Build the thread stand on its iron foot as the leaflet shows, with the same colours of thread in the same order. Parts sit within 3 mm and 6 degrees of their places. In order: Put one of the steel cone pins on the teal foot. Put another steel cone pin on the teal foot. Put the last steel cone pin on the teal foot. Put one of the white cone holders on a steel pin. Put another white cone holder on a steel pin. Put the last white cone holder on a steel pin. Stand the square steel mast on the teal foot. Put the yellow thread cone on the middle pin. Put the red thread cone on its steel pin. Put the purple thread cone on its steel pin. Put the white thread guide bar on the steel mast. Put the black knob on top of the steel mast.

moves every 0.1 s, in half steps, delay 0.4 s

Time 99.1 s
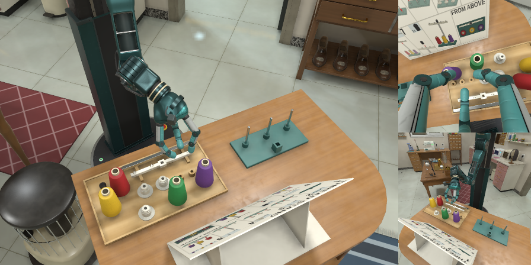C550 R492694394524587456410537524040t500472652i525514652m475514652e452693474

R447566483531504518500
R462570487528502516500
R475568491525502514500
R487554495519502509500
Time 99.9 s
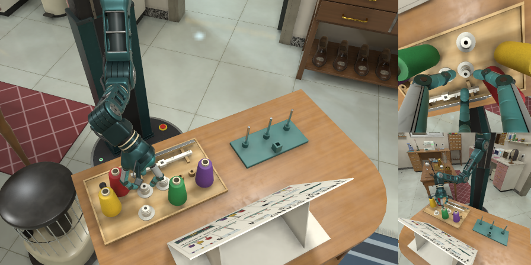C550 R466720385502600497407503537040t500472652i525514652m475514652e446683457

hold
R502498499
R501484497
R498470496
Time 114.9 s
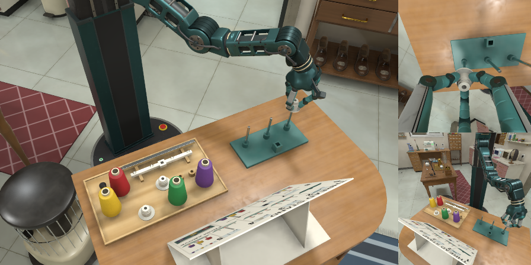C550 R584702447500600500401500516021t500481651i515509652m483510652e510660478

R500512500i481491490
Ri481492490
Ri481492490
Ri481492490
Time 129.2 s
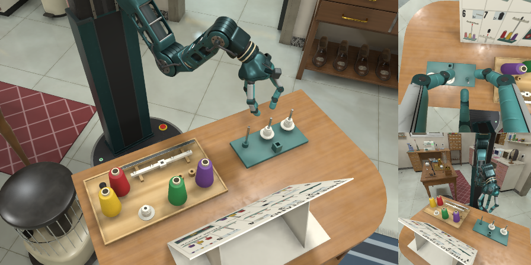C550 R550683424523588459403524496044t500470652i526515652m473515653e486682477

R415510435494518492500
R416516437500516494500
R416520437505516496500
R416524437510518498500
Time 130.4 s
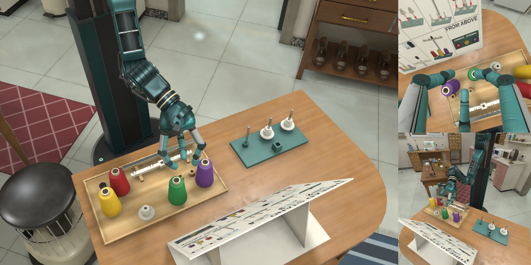C550 R494692382515587454411532533044t500470652i526515652m473515653e457688467

R442568465532510509500
R454572473529510508500
R471566482524508505500
R485552491517504504500
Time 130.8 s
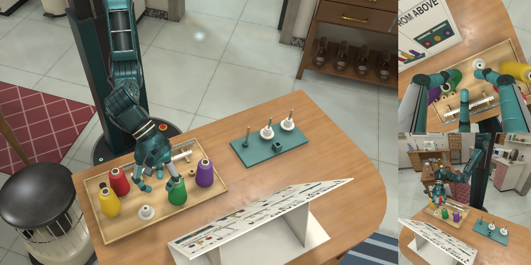C550 R478705372506597476414517548044t500470652i526515652m473515653e452680455

R495532498510502503500
R500514500503502501500
hold
R501500502
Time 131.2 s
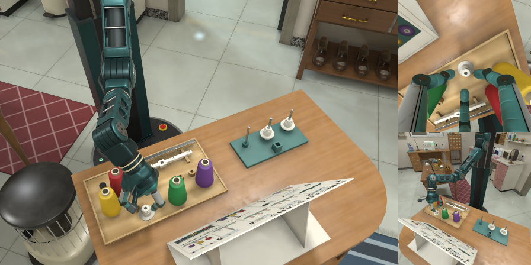C550 R469719367501600497417502555044t500470652i526515652m473515653e449670445

hold
hold
R500514500
R500528500t500502500i498499500m503499500
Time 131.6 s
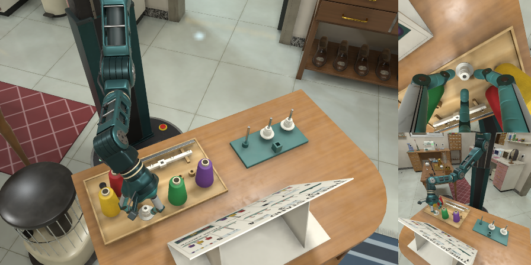C550 R469722367500600500417500556044t500470652i526515652m473515653e449667443

R500532500t500505500i496498500m504497500
R500532500
R500524500t500505500i496498500m505497500
R500512500t500505500i496498500m505497500
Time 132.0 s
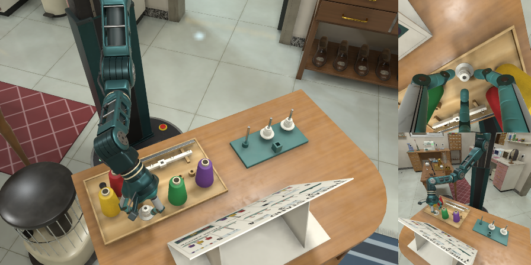C550 R469724367500600500417500556044t500470652i526515652m473515653e449668443

R500504500i496498500
R500502500t500505500i496498500m505497500
Rt500505500i496498500m505497500
Ri496498500m505497500
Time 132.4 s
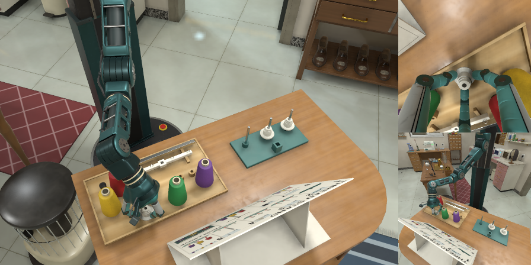C550 R469730367500600500417500556033t500475652i522513652m478513653e449667443

Rt500503498i496498498m505497497
Rt500509496i488493494m512493493
R500498500t500515492i481489489m519489488
R500480500t500516492i480488488m520488488
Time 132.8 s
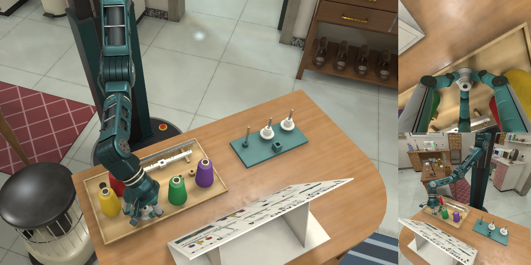C550 R469731367500600500417500556025t500480653i519511653m482510653e449667443

R500456500
R503428503t500514493
R507410506
R518406512500496500500
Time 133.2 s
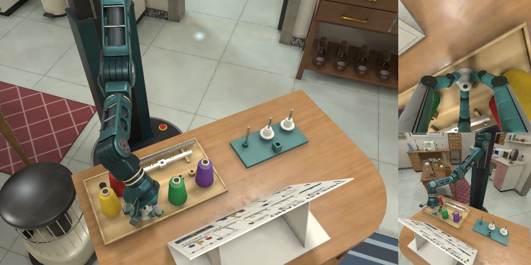C550 R469730367500600500417500556022t500481652i518510652m484509652e449667443

R533410521502492499500
R550420533503488501500
R563432543501486502500
R573444550500484500500
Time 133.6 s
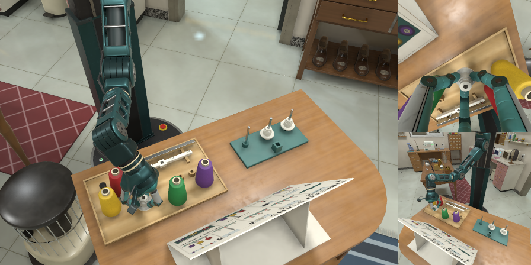C550 R470714368500600499417501556022t500482652i518510652m484509652e449668443

R577454555502482499500
R578464559503482501500
R581472560503480501500
R582478562502480499500
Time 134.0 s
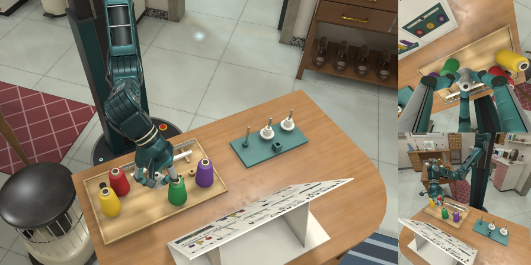C550 R481697376500600499412500548022t500482652i518510652m484509652e454667443

R582482564502480499500
R583488565502480499500
R582492564500478500500
R580498564500480500500
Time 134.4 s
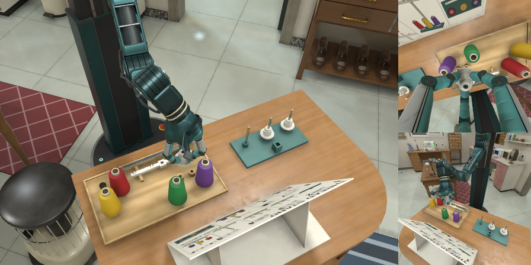C550 R499689389500600499406500535022t500482652i518510652m484509652e464668446

R581502566502480499500
R579508567502482499500
R579514567500482500500m519490489
R577522566500484500500
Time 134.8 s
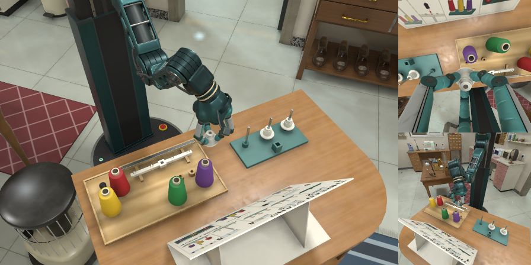C550 R517687403500600499402500519022t500482652i518510652m484509652e474670452

R573532561500486500500
R560542551502488499500
R542548539501492497500
R524544522499496498500i480488488m519490489
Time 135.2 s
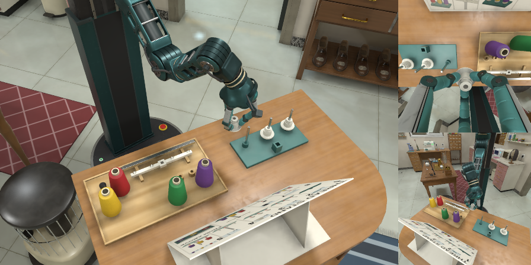C550 R534689418499600499400499505022t500482652i518510652m484509652e483671459

R511536511m519490489
R503520503m519490489
R500506500m519490489
Rm519491489
